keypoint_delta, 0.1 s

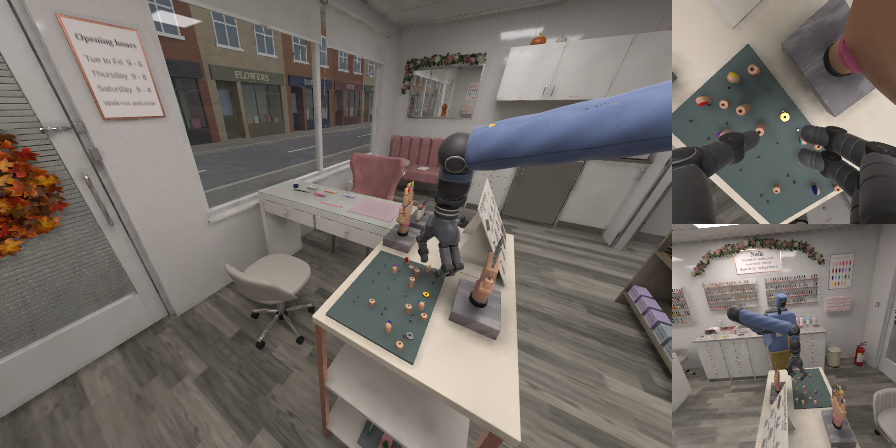R 296 444 550, 0 100 0, 24 0 -97, 47, tips 0 -42 169, 15 28 160, -15 28 160. Camera 1412, 0 47 88, 100 0 0

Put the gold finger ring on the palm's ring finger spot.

R500535500504501486497501513t500511490i500495500m500495500
